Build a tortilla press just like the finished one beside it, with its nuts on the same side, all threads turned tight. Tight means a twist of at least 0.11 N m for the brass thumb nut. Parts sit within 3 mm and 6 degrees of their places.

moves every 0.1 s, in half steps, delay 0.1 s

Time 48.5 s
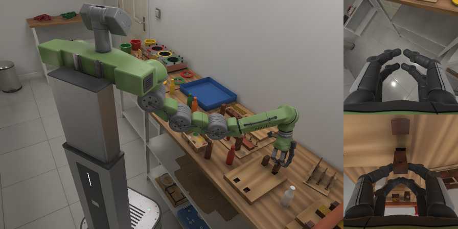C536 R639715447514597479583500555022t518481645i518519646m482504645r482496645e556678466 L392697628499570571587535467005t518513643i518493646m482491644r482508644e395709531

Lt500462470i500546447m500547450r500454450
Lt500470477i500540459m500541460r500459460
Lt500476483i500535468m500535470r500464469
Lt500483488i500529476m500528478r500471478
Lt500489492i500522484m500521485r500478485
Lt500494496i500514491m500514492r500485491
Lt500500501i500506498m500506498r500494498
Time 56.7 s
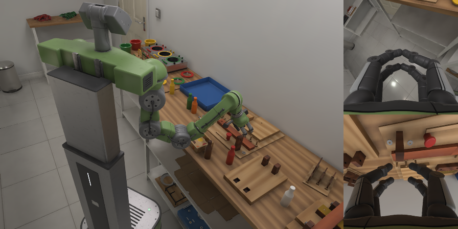C536 R602706496546586521458499591034t518475647i518525647m482524647r482476647e517703475 L392697628499571571587535467000t518511642i518495645m482493643r482508644e395709531

Lt500479489i500528480m500528482r500471481
Lt500464474i500545456m500545458r500454457
Lt500465472i500543453m500544454r500455453
Lt500472478i500538464m500539464r500461463
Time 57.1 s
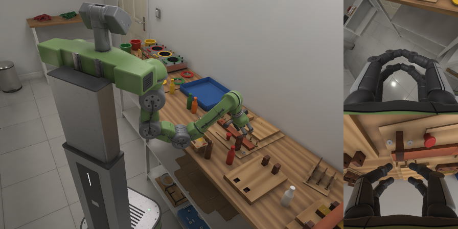C536 R602706496546586521458499591034t518475647i518525647m482524647r482476647e517703475 L392697628499571571587535467000t518507641i518498642m482496641r482505641e395709531

Lt500478484i500532473m500533474r500467473
Lt500484489i500525481m500526482r500474481
Re509508499 Lt500490494i500518489m500518489r500481488e500510512
R498510497500502500500 Lt500495498i500510495m500511495r500489494
R498524497498504501500 Lt500501501i500501501m500502500r500497500
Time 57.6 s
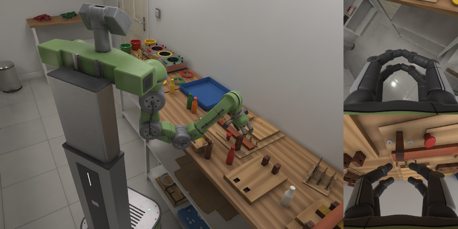C536 R602708495546587521459500591034t518475647i518525647m482524647r482476647e517705476 L392697628499571571587535467000t518508641i518497642m482495641r482506642e395710533

R498530497498504501500 Lt500506503i500494504m500495503r500504503
R496534498
R496530498 Lt500499500i500501500m500502500r500497499
R497522499 Lt500479488i500528480m500528481r500471480
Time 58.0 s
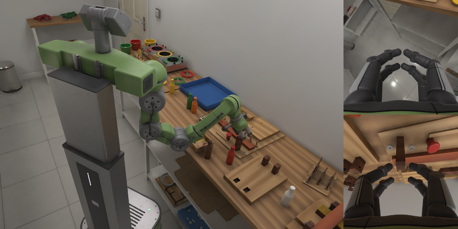C536 R602714495545587520461500592034t518475647i518525647m482524647r482476647e515708475 L392697628499571571587535467000t518511643i518495644m482493643r482507643e395710533

R499512498 Lt500464474i500545456m500545458r500455457
Lt500466472i500543453m500545453r500455453
Lt500472479i500538464m500539464r500461464
Rt500502500i500498500m500498500r500502500 Lt500478484i500532472m500533473r500467473
Rt500505500i500495500m500495500r500505500 Lt500484490i500526481m500526482r500474481
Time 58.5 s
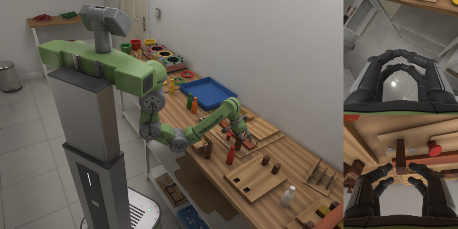C536 R602715495545587519461500592033t518476647i518525647m482524647r482476647e514709475 L392697628499571571587535467000t518506640i518498642m482496641r482505641e395710533

Rt500505500i500495500m500495500r500505500 Lt500490494i500518488m500518488r500481488
Rt500505500i500495500m500495500r500505500 Lt500496498i500511494m500511494r500489494
Rt500505500i500495500m500495500r500505500 Lt500502501i500502500m500502500r500497500
Rt500505500i500495500m500495500r500505500 Lt500506503i500494504m500495503r500505503
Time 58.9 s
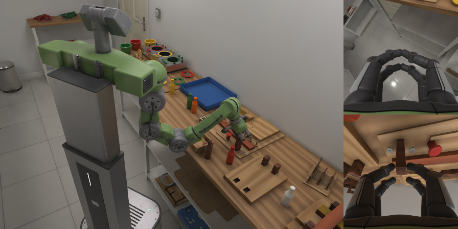C536 R602715495545587519461500592021t518482647i518519647m482518647r482482647e514709475 L392697628499571571587535467000t518509641i518497642m482495642r482506642e395710533

Rt500505500i500495500m500495500r500505500 Lr500504503
Rt500501500i500499500m500495500r500505500 Lt500499500i500501500m500502499r500497499
Rm500495500r500505500 Lt500479488i500528479m500528481r500471480
Rm500495500r500505500 Lt500465474i500545455m500545458r500455457
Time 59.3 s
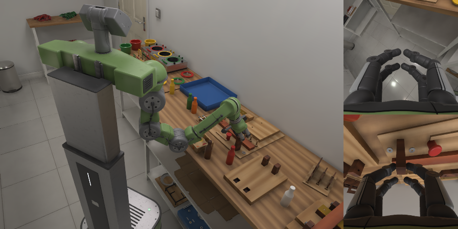C536 R602715495545587519461500592018t518484647i518518647m482512647r482488647e514709475 L392697628499571571587535467000t518508641i518498642m482495641r482505642e395710533

Rm500495500r500505500 Lt500466473i500543453m500545454r500455453
Rm500495500r500506500 Lt500472479i500538464m500539465r500461464
Rm500494500r500506500 Lt500478485i500532473m500532474r500467473
Rt500515494i500478491m500481490r500519490 Lt500484490i500526481m500526482r500473481
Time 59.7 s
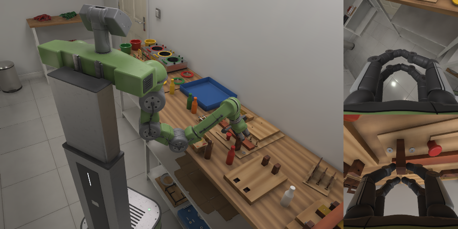C536 R602715495545587519461500592018t518484647i518518647m482507647r482493647e514709475 L392697628499571571587535467000t518506640i518498642m482496640r482505641e395710533

Rt500532481i500456472m500461469r500539469 Lt500490494i500518488m500518489r500481488
Rt500543467i500445449m500450445r500550445 Lt500496498i500510495m500510495r500489494
Rt500543466i500445448m500451445r500549445 Lt500502501i500502500m500502500r500497499
Rt500542468i500444448m500451447 Lt500506504i500494504m500495504r500504503
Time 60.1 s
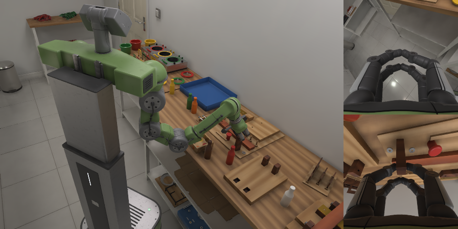C536 R602715495545587519461500592012t518488645i518516646m482504645r482496645e514709475 L392697628499571571587535467000t518509641i518496643m482494642r482506642e395710533

Rr500549447 Lt500505503
Lt500499500i500501499m500502499r500497499
Lt500479488i500528479m500529480r500471480
Lt500465475i500545456m500545458r500455458
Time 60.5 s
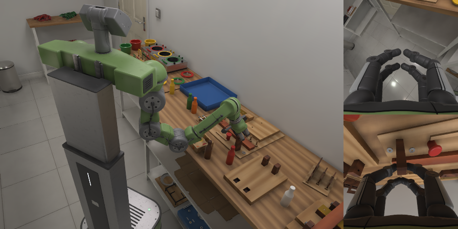C536 R602715495545587519461500592012t518488645i518516646m482504645r482496645e514709475 L392697628499571571587535467000t518508642i518497642m482494642r482505642e395710533

Lt500466472i500543453m500545453r500455453
Lt500472479i500538465m500539464r500461464
Lt500478484i500532473m500533473r500467473
Lt500485490i500526481m500526481r500474481
Lt500490494i500518489m500519488r500481488
Rt501540470i500444447 Lt500496497i500510495m500511494r500489494
Lt500501501i500501501m500502500r500497500
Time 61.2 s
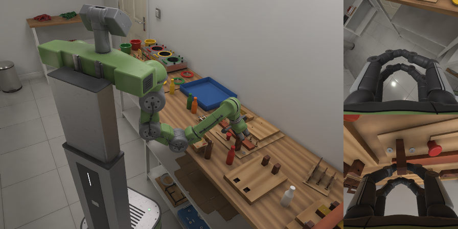C536 R602715495545587519461500592012t518488645i518516646m482504645r482496645e514709475 L392697628499571571587535467000t518508641i518498642m482495641r482505642e395710533

Lt500506503i500494504m500495503r500505503
Lr500504503
hold
Lt500483492i500522486m500522487r500477486
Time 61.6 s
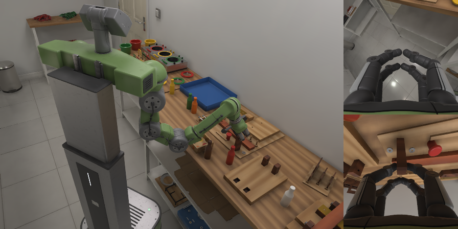C536 R602715495545587519461500592012t520488645i518516646m482504645r482496645e514709475 L392697628499571571587535467004t518513643i518493645m482491644r482509644e395710533

Lt500467479i500542463m500542465r500457464
Lt500463470i500545450m500546451r500454450
R498488489 Lt500471478i500539462m500540463r500460462
R498476473 Lt500477483i500533471m500534472r500466471
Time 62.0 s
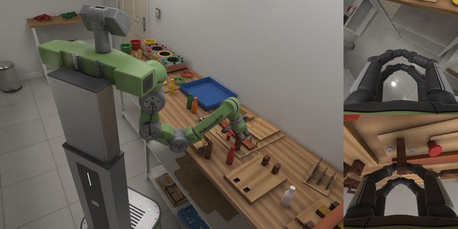C536 R602715495545587520461500592012t520488645i518516646m482504645r482496645e514709475 L392697628499571571587535467000t518506641i518498642m482496641r482504641e395710533

R495468438500496500500 Lt500483489i500527480m500527481r500473480
R492468400500492500500 Lt500489493i500519487m500519487r500480487
R486470375500490500500 Lt500495497i500511494m500512494r500488493
R479472371500488500500 Lt500501501i500503500m500503500r500496499
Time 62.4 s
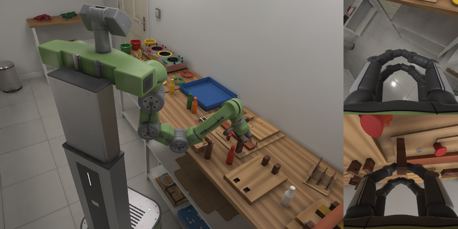C536 R601709479545587521457500590012t520488645i518516646m482504645r482496645e515705468 L392697628499571571587535467000t518507641i518497642m482495641r482505642e395710533

R470474371500488500500 Lt500506503i500494504m500495503r500505503
R464478373500490500500
R459486385498490501500 Lt500502501i500498501m500499501r500500501
R459496401498492501500t498540470i501444446 Lt500481490i500526482m500526483r500473483
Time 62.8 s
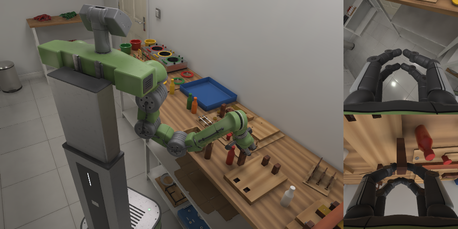C536 R594704452543586526450499586012t520488645i518516646m482504645r482496645e513699457 L392697628499571571587535467004t518513644i518493645m482491644r482509644e395710533

R467508429498494501500 Lt500465476i500544458m500544461r500455460
R477518458498496501500 Lt500465471i500544451m500545452r500455451
R489516481 Lt500471478i500538463m500540463r500460462
Rt502540471i501444446 Lt500477484i500533472m500533473r500466472
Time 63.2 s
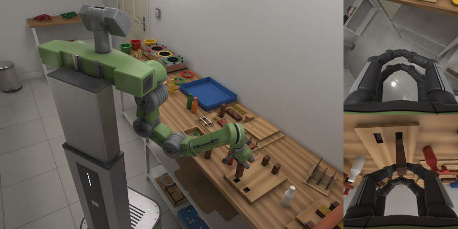C536 R588706439541587527446499584012t517488645i518516646m482504645r482496645e510698454 L392697628499570571587535467000t518506641i518498642m482496640r482504641e395710533

Lt500484489i500526480m500527481r500473480
Lt500490493i500519487m500519488r500480487
Lt500495497i500511494m500512494r500488493
Lt500501501i500502500m500503500r500496499
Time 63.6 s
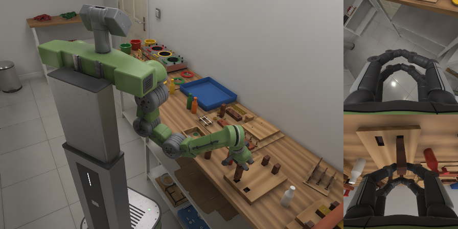C536 R588707439541587527446500584012t519488645i518516646m482504645r482496645e510698454 L392697628499571571587535467000t518508641i518498642m482495641r482505642e395710533

Lt500506503i500493504m500495503r500504503
Li500494504m500495503
Lt500501501i500498501m500499501r500500501
Lt500480490i500526482m500526483r500473482
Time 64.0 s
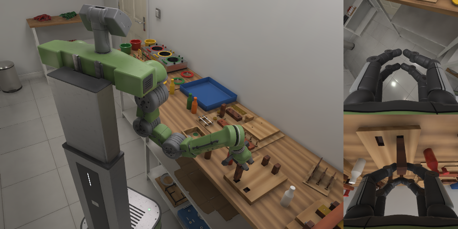C536 R588707439541587527446500584012t519488645i518516646m482504645r482496645e510698454 L392697628499570571587535467005t518513643i518493645m482491644r482508644e395710533

Lt500465476i500544458m500545460r500456459
Lt500465471i500543452m500545452r500455451
Lt500472478i500538464m500539464r500461463
Lt500478484i500532473m500533473r500467472
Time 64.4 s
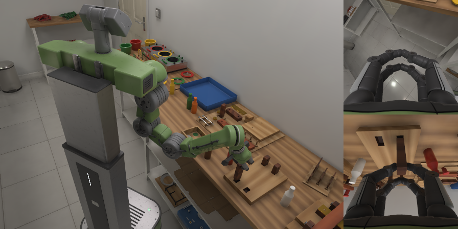C536 R588707439541587527446500584012t519488645i518516646m482504645r482496645e510698454 L392697628499570571587535467000t518506640i518498641m482496641r482504641e395710533

Rt499540471i501444445 Lt500484489i500526481m500526481r500474480
Lt500490494i500518489m500519489r500481488
Lt500496498i500510495m500511495r500489494
Lt500501501i500501501m500502500r500497500
R499500498502498499500 Lt500506503i500494504m500495503r500504503
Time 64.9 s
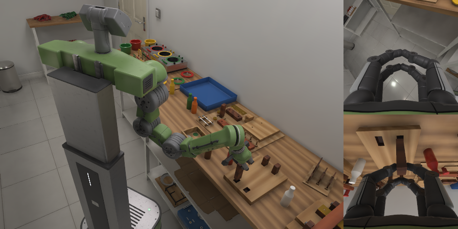C536 R588707439541587527446500584012t518488645i518516646m482504645r482496645e510698454 L392697628499570571587535467000t518509641i518498642m482495641r482506642e395710533

R499506498
R501512497504498500500 Lt500499500i500501500m500502500r500497499
R502514499504496500500 Lt500479488i500528480m500528481r500471480
R502514499504496500500 Lt500464474i500545456m500545458r500455457
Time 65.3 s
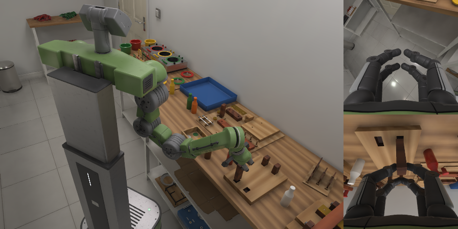C536 R589709438541586530445498583012t518488645i518516646m482504645r482496645e510700453 L392697628499571571587535467000t518511643i518495644m482493643r482507643e395710533

R499514498 Lt500466472i500543452m500545452r500455452
R497512499 Lt500472479i500538463m500539464r500461464
R497516499 Lt500478484i500532472m500533473r500467473
R497522499 Lt500485490i500526480m500526481r500474481
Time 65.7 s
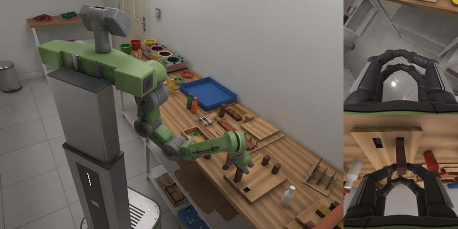C536 R589712438541586531444497582010t518489645i518515645m482504645r482496645e510702453 L392697628499571571587535467000t518506640i518498642m482496641r482505641e395710533

R500522500t500539472i501446447 Lt500490494i500518488m500519488r500481488
R500528500t500538473i501446448 Lt500496498i500510494m500511494r500489494
R503528501t501540470i500445451 Lt500501501i500501500m500502500r500497500
Lt500506503i500494504m500495503r500504503
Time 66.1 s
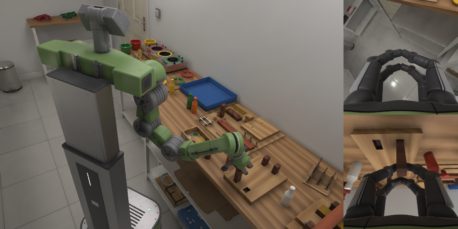C536 R588713438542586531444498583010t518490644i518515644m482504645r482496645e510702454 L391697628499571571588535467000t518508641i518497642m482495641r482506642e395710533

Lr500504503
Lt500500501i500501500m500502499r500497499
Lt500479489i500528480m500528481r500472481
Lt500464475i500545456m500545459r500455458
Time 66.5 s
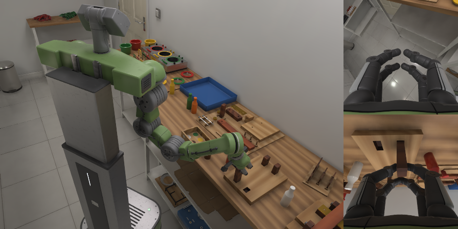C536 R588713438541586531443498582010t518490644i518515644m482504645r482496645e510702453 L391697628499570571588535467001t518511643i518495644m482493643r482507643e395710533

Lt500466472i500543453m500545454r500455453
Lt500472479i500538464m500539465r500461464
Lt500478484i500532473m500532474r500467473
Lt500484489i500526480m500526481r500473480
Lt500490493i500518488m500518488r500481487
Lt500496498i500510495m500511495r500488494
Lt500501501i500501501m500502500r500497500
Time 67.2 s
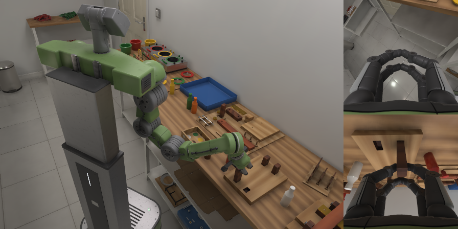C536 R588713438541586531443498582010t518490644i518515644m482504645r482496645e510702453 L391697628499571571588535467000t518508641i518497642m482495641r482506642e395710533

Lt500506503i500494504m500495503r500504503
hold
Lt500498499i500504498m500504498r500495497
R505522504 Lt500477487i500530478m500530479r500470478
R505512504 Lt500464473i500545454m500546456r500455456
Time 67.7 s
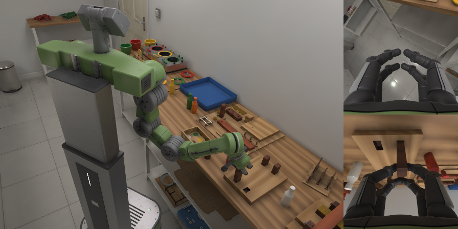C536 R588713438541586531443498582010t518490644i518515644m482504645r482496645e510702454 L391697628499571571588535467000t518509642i518498642m482495642r482505642e395710533

R507500503 Lt500466473i500542454m500544455r500456455
R505492501 Lt500473480i500537465m500538466r500462466
R501486502 Lt500479485i500531474m500532474r500468474
Lt500485490i500525482m500525482r500474482
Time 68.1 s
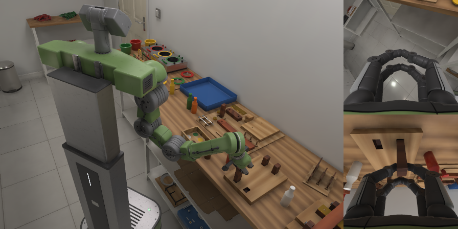C536 R589712438540586531443497582010t519489644i518515645m482504645r482496645e510701453 L392697628498570571587535467000t518506640i518498642m482496641r482505641e395710533

Lt500491494i500517489m500518489r500482489
Lt500496498i500509495m500510495r500490495
R499498498 L497500499t500502501i500500501m500502500r500499500
Lt500506503i500494504m500495503r500505503
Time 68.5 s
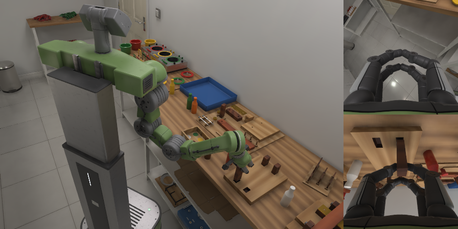C536 R589711439541586531444497582010t519489644i518515645m482504645r482496645e510701453 L392697628499570571587535467000t518509641i518497642m482495641r482506641e395710533

Lt500505503r500504503
Lt500497499i500504498m500505498r500495498
Lt500477487i500530478m500530479r500469479
Lt500463473i500545454m500546456r500454456
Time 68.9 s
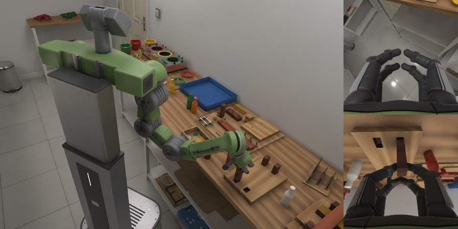C536 R589711438541586531444497582010t519489644i518515645m482504645r482496645e510701453 L392697628499570571587535467000t518510642i518496643m482494643r482507643e395710533

Lt500467474i500542456m500544456r500456456
Lt500473480i500537466m500538466r500462466
Lt500480485i500531474m500531475r500468474
Lt500486490i500524482m500525482r500475482
Lt500491494i500517489m500517489r500482489
Lt500497499i500508496m500509496r500490496
Lt500502502i500499502m500501501r500499501
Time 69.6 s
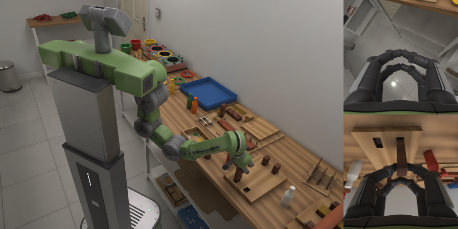C536 R589711438541586531444497582010t519489644i518515645m482504645r482496645e510701453 L392697628499570571587535467000t518509641i518497642m482494642r482505642e395710533

Lt500506503i500494504m500495503r500505503
R500502500498500504500
R501506502492498507500 Lt500500501i500500501m500500501r500499500
R502508503494498506500 Lt500479490i500528482m500527483r500473483
R499510503 Lt500464476i500545458m500545460r500456460
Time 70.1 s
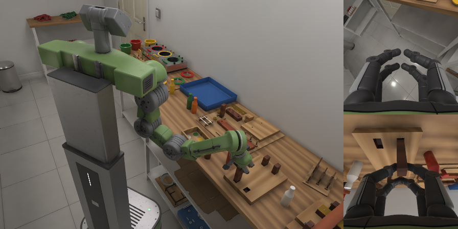C536 R589712439538588529443498582010t519489644i518515645m482504645r482496645e511699454 L392697628499570571587535467001t518512643i518494645m482492644r482507644e395710533

R497512499 Lt500464471i500544450m500546450r500455451
R497516499 Lt500471478i500540461m500540462r500461463
R497520499 Lt500477484i500534470m500534472r500467473
R497520499 Lt500483489i500528478m500527480r500474481
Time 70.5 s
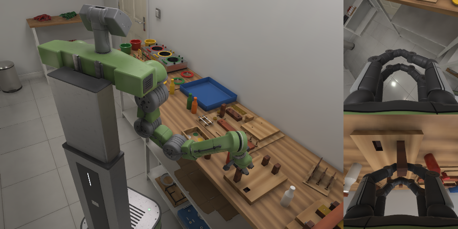C536 R589716439537588529443497582010t519489644i518515645m482504645r482496645e510702454 L392697628499571571587535467000t518506641i518497643m482495641r482504641e395710533

R497514499 Lt500489493i500520486m500520487r500481488
Lt500496497i500512493m500512493r500489494
Lt500502500i500503499m500504499r500497499
Lt500507503i500494503m500496503r500505503
